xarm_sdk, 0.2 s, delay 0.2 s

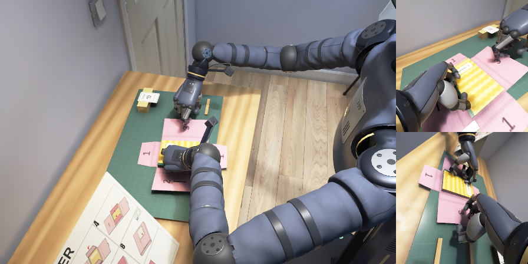R 565 -106 37, 2 6 -100, 15 99 7, 26, tips 17 18 106, 16 75 107, 6 43 74, -10 40 66, -22 39 60. L 535 58 24, 0 -42 -91, -100 1 0, 25, tips 17 -19 106, 16 -75 107, 6 -43 74, -10 -40 66, -21 -39 60. Base. Camera 269 675 872, 22 -64 -73, -95 -32 -1
right.set_servo_cartesian([565.2, -106.4, 37.4, 176.3, 0.3, 171.1])
right.set_gripper_position(233)
right.move_thumb(16.5, 18.0, 106.4)
right.move_index(16.3, 75.3, 107.5)
right.move_middle(6.0, 43.4, 74.4)
right.move_ring(-9.9, 40.0, 66.3)
right.move_little(-21.5, 39.2, 59.5)
left.set_servo_cartesian([534.5, 58.0, 23.9, -179.9, -25.1, -90.8])
left.set_gripper_position(224)
left.move_thumb(16.8, -18.9, 106.2)
left.move_index(16.3, -75.0, 107.1)
left.move_middle(5.9, -43.4, 74.0)
left.move_ring(-9.8, -40.0, 66.1)
left.move_little(-21.2, -39.1, 59.6)
base.move(0.0, 0.0, 0.0)

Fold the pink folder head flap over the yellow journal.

right.set_servo_cartesian([565.2, -106.1, 33.3, 176.3, 0.2, 171.1])
right.set_gripper_position(232)
right.move_thumb(16.2, 18.8, 106.5)
right.move_index(15.7, 75.0, 107.4)
right.move_middle(6.0, 43.4, 74.7)
right.move_ring(-10.2, 40.0, 66.7)
right.move_little(-21.3, 39.2, 60.1)
left.set_servo_cartesian([534.6, 58.0, 16.7, -179.9, -25.1, -90.8])
left.set_gripper_position(238)
left.move_thumb(15.9, -17.9, 107.2)
left.move_index(16.3, -76.0, 108.1)
left.move_middle(5.8, -43.3, 74.8)
left.move_ring(-9.9, -40.0, 66.1)
left.move_little(-21.8, -39.1, 59.3)
